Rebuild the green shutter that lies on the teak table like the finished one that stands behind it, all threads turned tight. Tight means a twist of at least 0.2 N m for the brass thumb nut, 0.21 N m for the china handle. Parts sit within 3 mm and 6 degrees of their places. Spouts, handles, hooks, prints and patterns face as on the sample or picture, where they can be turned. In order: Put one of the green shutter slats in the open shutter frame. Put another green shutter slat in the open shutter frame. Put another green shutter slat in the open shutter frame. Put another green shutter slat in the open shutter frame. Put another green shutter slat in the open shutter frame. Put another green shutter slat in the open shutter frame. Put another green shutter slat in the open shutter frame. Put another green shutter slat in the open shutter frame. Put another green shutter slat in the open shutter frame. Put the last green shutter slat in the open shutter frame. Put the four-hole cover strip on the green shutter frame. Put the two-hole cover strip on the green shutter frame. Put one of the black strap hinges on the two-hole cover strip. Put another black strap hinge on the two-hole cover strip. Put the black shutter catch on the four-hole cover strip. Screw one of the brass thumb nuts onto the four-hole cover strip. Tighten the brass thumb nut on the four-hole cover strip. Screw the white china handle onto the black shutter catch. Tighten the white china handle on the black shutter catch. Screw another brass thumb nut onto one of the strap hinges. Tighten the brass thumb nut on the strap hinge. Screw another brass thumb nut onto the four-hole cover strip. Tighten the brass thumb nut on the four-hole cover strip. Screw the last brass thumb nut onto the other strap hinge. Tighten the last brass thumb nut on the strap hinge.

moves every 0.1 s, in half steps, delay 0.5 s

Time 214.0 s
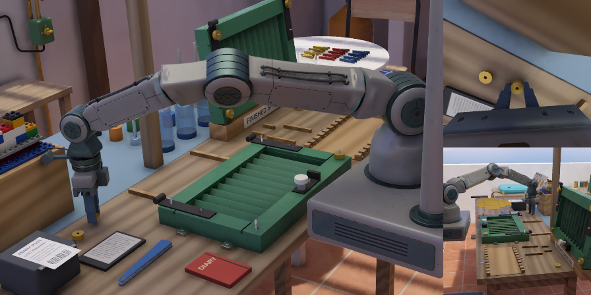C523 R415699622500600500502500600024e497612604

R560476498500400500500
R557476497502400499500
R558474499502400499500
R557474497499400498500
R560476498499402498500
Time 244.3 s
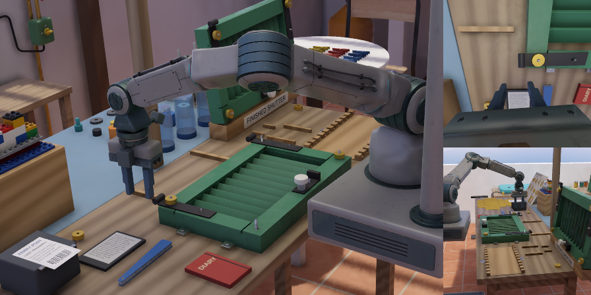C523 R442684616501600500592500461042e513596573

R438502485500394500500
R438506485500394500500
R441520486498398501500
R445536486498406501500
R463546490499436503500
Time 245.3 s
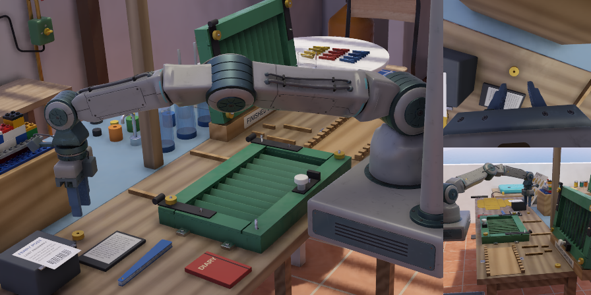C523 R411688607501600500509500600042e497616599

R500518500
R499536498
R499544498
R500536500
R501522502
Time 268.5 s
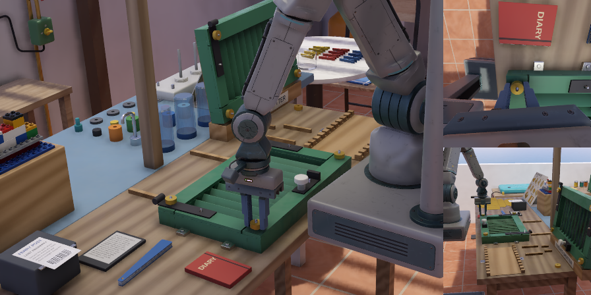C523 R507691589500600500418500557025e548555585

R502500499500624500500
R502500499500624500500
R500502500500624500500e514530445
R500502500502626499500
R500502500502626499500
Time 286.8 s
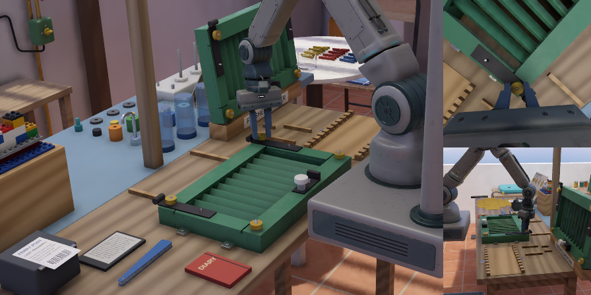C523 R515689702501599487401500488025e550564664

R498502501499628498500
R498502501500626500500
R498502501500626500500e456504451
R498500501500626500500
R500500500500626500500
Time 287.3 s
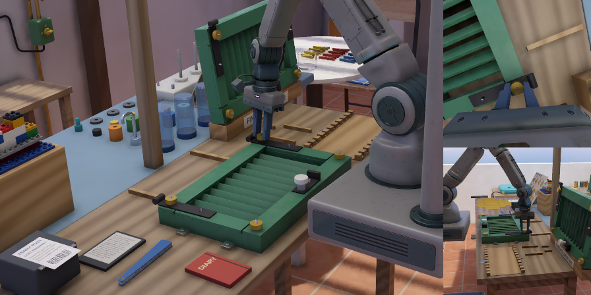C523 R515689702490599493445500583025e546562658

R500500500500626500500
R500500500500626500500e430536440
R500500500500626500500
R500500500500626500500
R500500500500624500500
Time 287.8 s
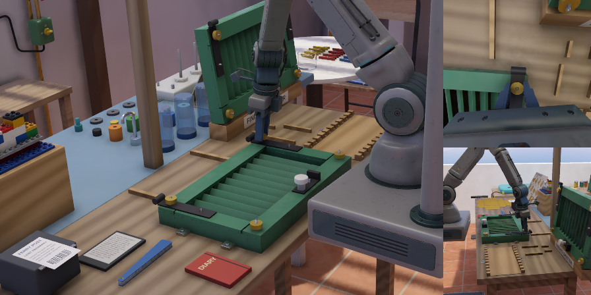C523 R515689703490599506552500586025e537562646

R500500500500624500500e437566458
R500500500500626500500
R500500500502626499500
R500500500502626499500
R500500500500626500500e464558496
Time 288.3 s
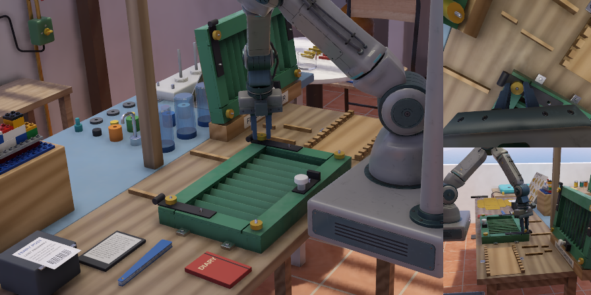C523 R515689703502599512599499490025e521571632

R500500500501626502500
R500500500502616499500
R500500500502574499500
R501500502502522499510
R499500503501456502507e504490495
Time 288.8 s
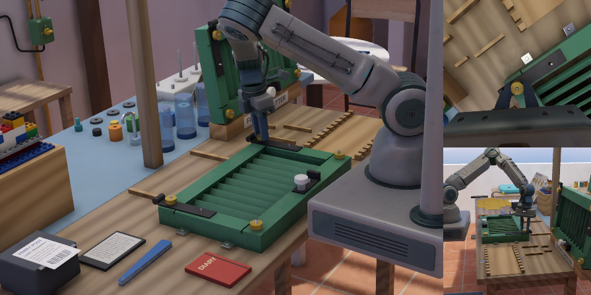C523 R515689703512599504534499406024e507587625

R500500504501404502500
R501500502501380502500
R501498502499376503500e530446502
R499498503499374503500
R499500503499374503500
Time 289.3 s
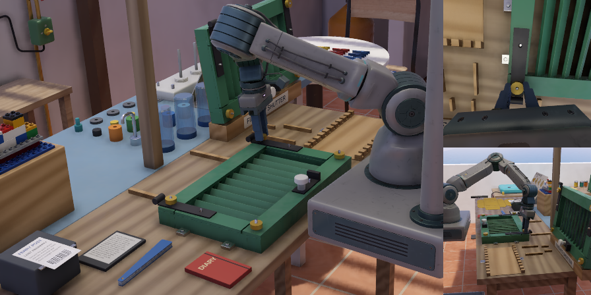C523 R515689703511599495460500409034e503595626

R496500502496374502500e546444528
R496500500496374502500
R497500499498374501500
R496500497497374499500e551458541
R496500497497374499500
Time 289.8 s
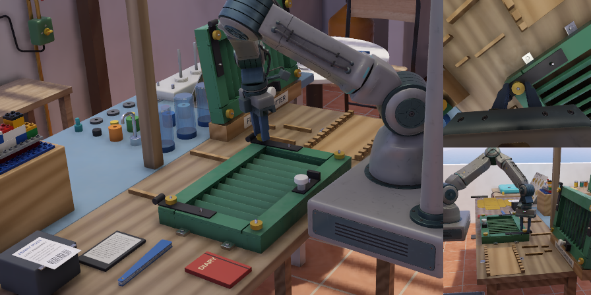C523 R515689704509599505554500416031e509584626

R499500498497376499500
R502498499497376499500e545476542
R499498498498374496500
R499500498498374496500
R502500499498376496500
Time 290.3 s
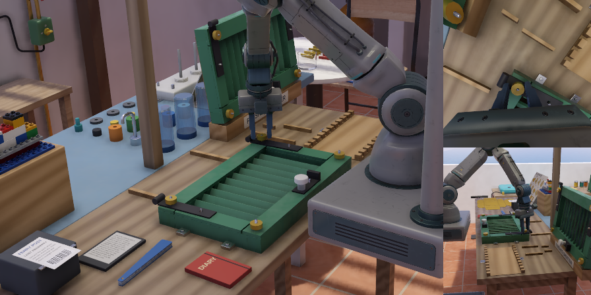C523 R515689704500600507599499513031e523570636

R504500498499376498500e532492531
R501500497501374497500
R502500499501374497500
R501500502501376497500
R503500501502376499500
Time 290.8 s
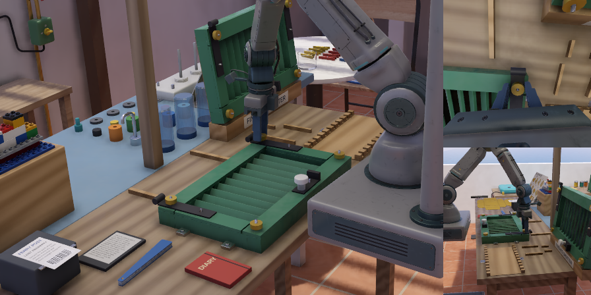C523 R514689703496600502531500595031e534564647

R502500499502376499500e526494520
R502498499502376499500
R500500500503384501500
R500500500503424501500
hold
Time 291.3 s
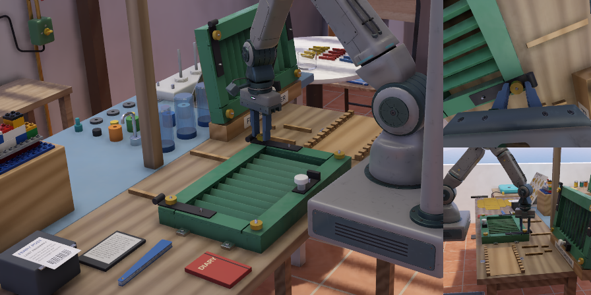C523 R515690703499600498428501569031e542563654

hold
hold
R503500501500546500469
R502500499498592501500
R499500498498614501500e465504473
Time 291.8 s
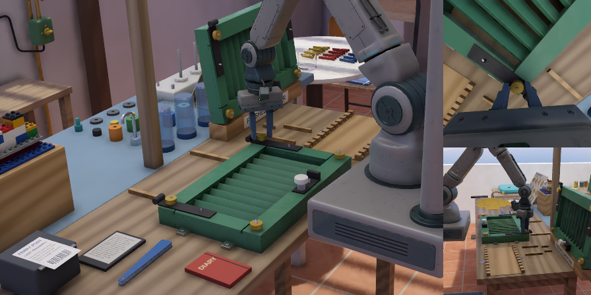C523 R515690703500600500402500478031e550562660

R499500498500616500500
R500500500500616500500
R500500500500616500500
R500500500500616500500
R500500500500616500500e463512472
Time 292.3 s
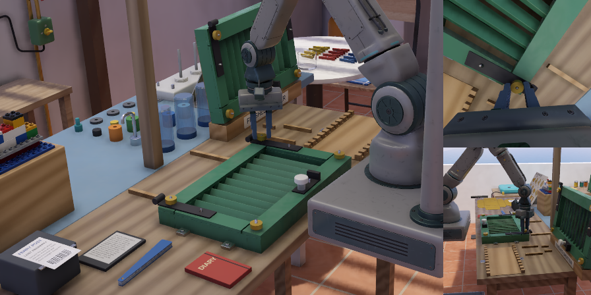C523 R515689703500600500400500507026e548562658

R500500500500616500500
R498500501500614500500
R498500501500614500500
R498500501500616500500e462520470
R498502501500616500500
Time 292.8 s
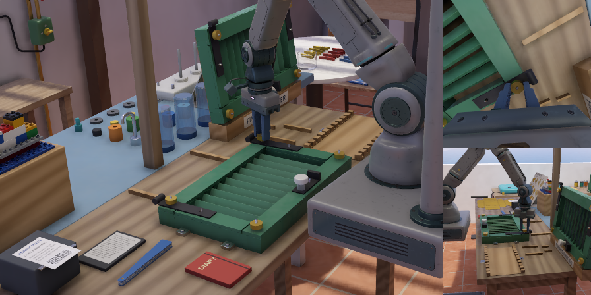C523 R515689703500600500455500590026e539563651

R498502501500616500500
R498502501500616500500
R499502503500616500500e461528473
R499502503500614500500
R501502502500614500500
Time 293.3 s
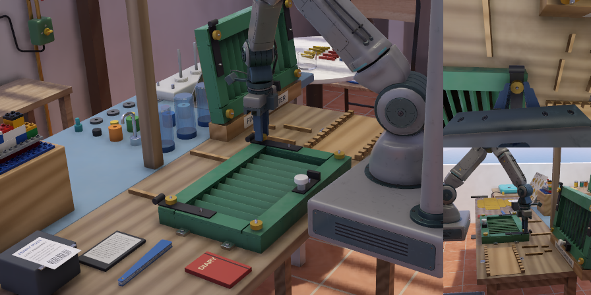C523 R515689703500600500554500584026e530567644

R501502502500616500500e464532474
R501502502500616500500
R501502502500616500500
R501502502500616500500e469536476
R501502502502616499500
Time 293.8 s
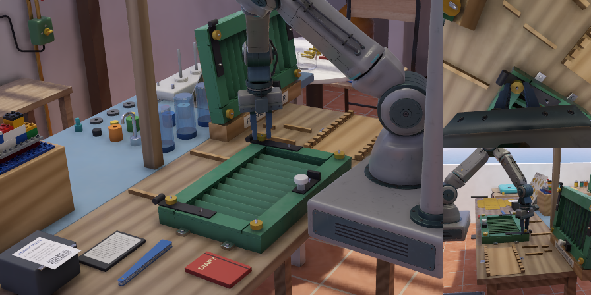C523 R515689703501600500600499496026e520573637

R501502502502616499500
R501502502500616500500e473536483
R501502502500608500500
R500502500500568500500
R500502500500518500510
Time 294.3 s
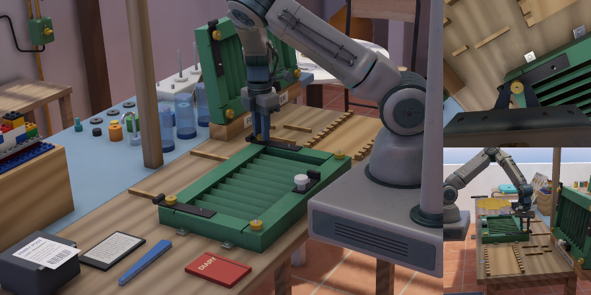C523 R515689703500600500547500412026e512581630

R500502500500456500505e506490503
R502500499500406500500
R503498501500380500500
R501498502500374500500e526464520
R500500500500374500500
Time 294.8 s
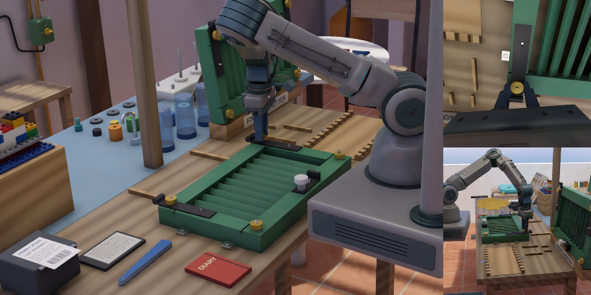C523 R515689703500600500460500409026e506589626

R499502498500374500500
R502500499500374500500
R501498502500374500500e533468523
R500498500500376500500
R500500500500376500500
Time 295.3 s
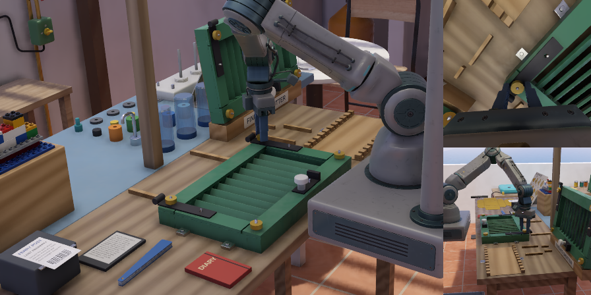C523 R515689703500600500534500406031e511583630

R500500500500374500500
R500500500500374500500e535476529
R500500500500376500500
R500500500500376500500
R501498502500374500500
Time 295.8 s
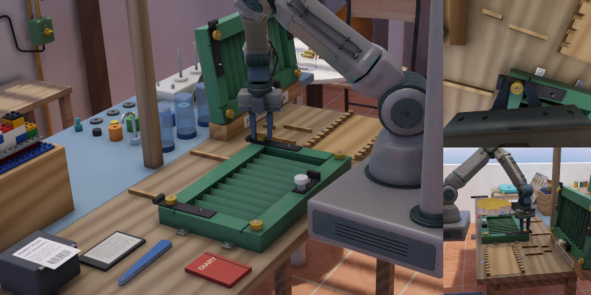C523 R515690703500600500599500490031e520574636

R500498500500374500500e535484527
R500500500500376500500
R500500500500376500500
R500500500500376500500
R500500500500374500500e534492525
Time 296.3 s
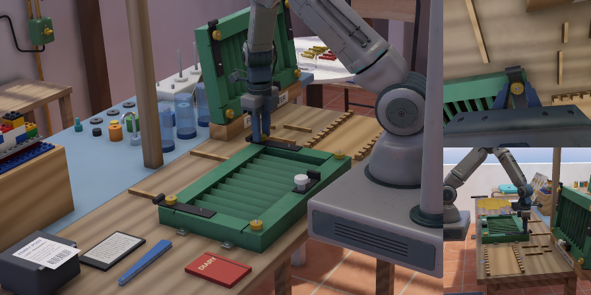C523 R515690703500600500552500585031e530567644

R502500499500374500500
R500500500500376500500
R500498500500376500500
R500500500500384500500e529496525
R500500500500426500500
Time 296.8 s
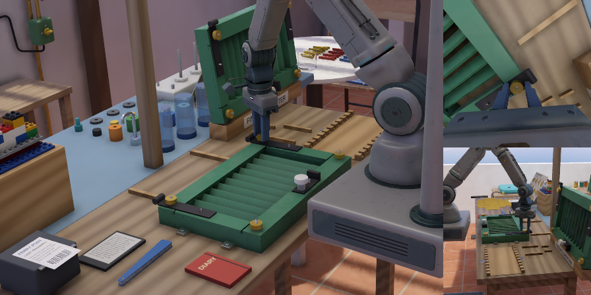C523 R515690703500600500446500584031e539563652

R500500500498470501500
hold
hold
R501500497500548500469
R501502497502594499500
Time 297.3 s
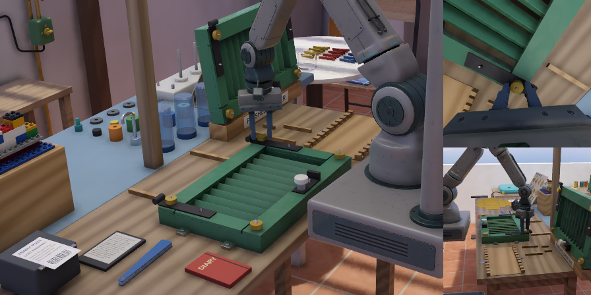C523 R515690703500600500401500489031e548562659

R501502497502614499500e465504469
R501502497500616500500
R501502497498616501500
R499502498500616500500e463508472
R499502498500618500500
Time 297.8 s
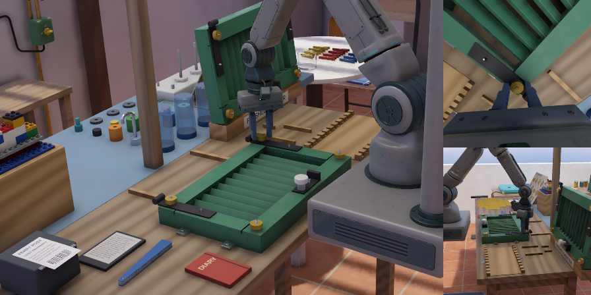C523 R515690703500600499401500487026e549562659

R499502498500618500500
R499502498500616500500
R499502498500616500500e462516470
R499502498500616500500
R499502498500616500500
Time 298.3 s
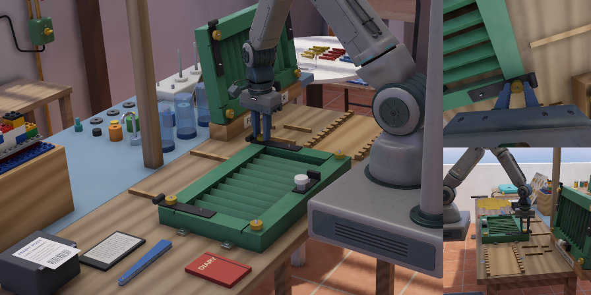C523 R515690703500600500437500578025e540563652

R500502500500616500500e460522471
R500502500500618500500
R500502500500618500500
R500502500500616500500
R500502500500616500500e461530473
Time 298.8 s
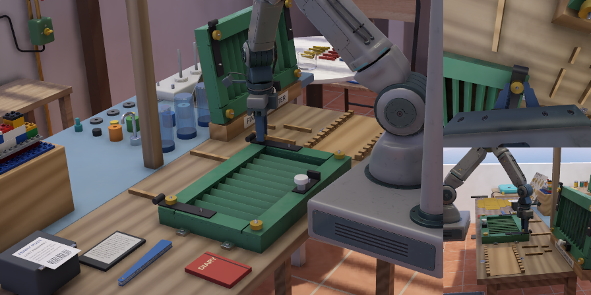C523 R515690703501600500536500593025e531566645

R500502500500616500500
R500502500500616500500
R500502500500618500500e465536473
R500502500500618500500
R500502500500616500500
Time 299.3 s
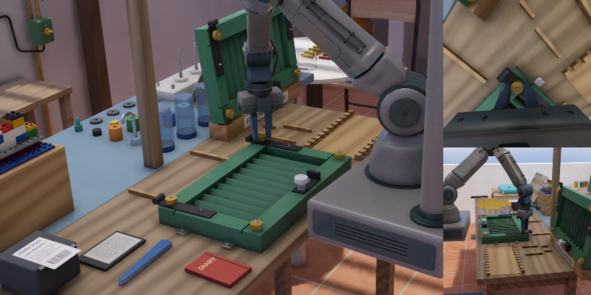C523 R515690703501600500599499517025e522572638

R502502499500616500500e468538478
R502502499500616500500
R502502499500616500500
R502502499500610500500e475538482
R502502499499570498500
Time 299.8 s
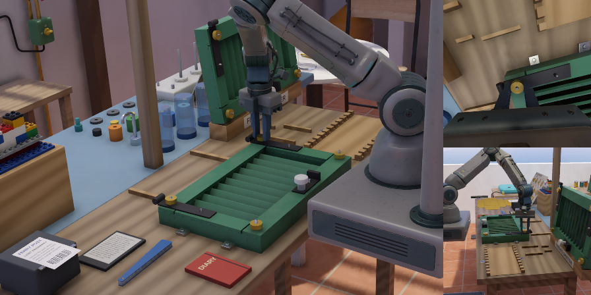C523 R515690703500600500564500423025e513580631

R502502499499520498510
R502502499500456500506
R500500500500404500500
R500498500500380500500e525464516
R500500500500374500500
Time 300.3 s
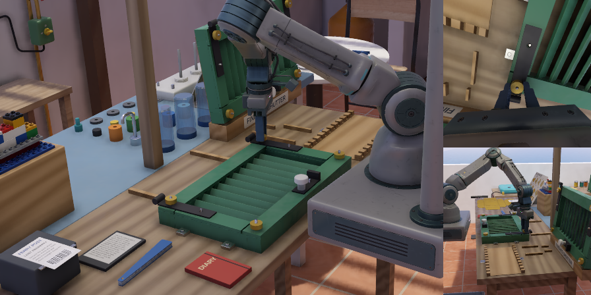C523 R515690703500600500469500405025e507589626

R500500500500374500500
R501498502500374500500e530464523
R500498500500376500500
R499500498500376500500
R500500500500374500500
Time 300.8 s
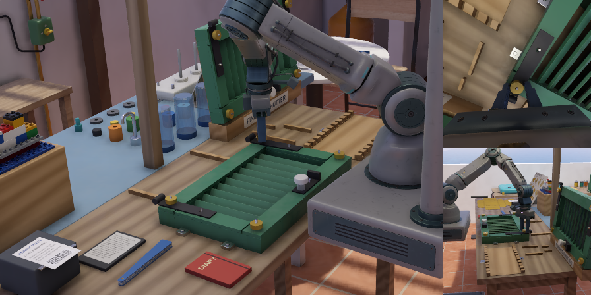C523 R515690703500600500512500401031e509585628

R503500501500374500500e535472527
R500500500500374500500
R500500500500376500500
R500498500500376500500
R500500500500376500500e535480527
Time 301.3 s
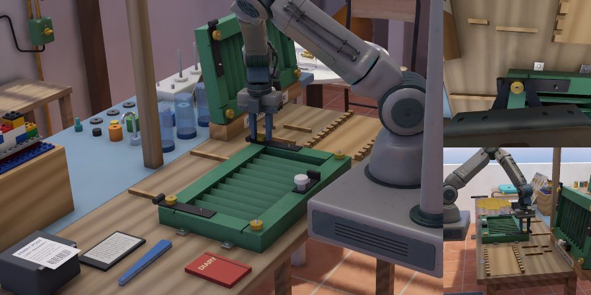C523 R515690703500600500595500468031e517576635

R500500500500374500500
R500500500500374500500
R501498502500376500500
R500500500500376500500e534488525
R500500500500376500500
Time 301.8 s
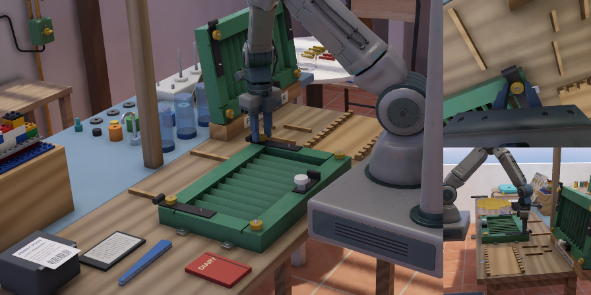C523 R515690703500600500570500571031e528568642

R500500500500374500500
R500500500500374500500
R500500500500376500500e532494526
R500500500500376500500
R500500500500384500500
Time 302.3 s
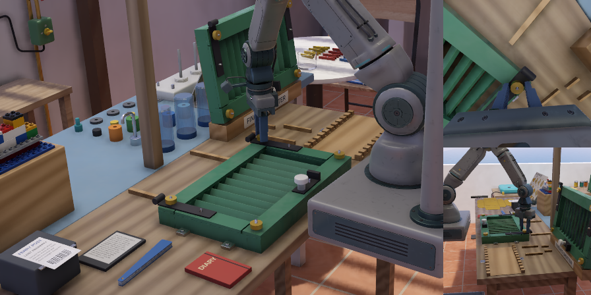C523 R515690703500600500466500594031e537564650

R500500500500424500500
hold
hold
hold
R502500499498550501469
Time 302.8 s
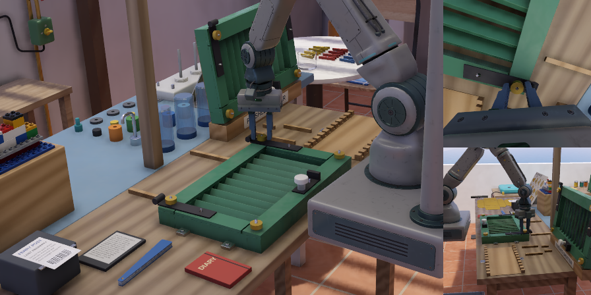C523 R515690703501600500400501510031e546562657

R502500499498600501500
R500500500500624500500
R500500500500626500500
R500500500500626500500
R502500499500624500500e460508467
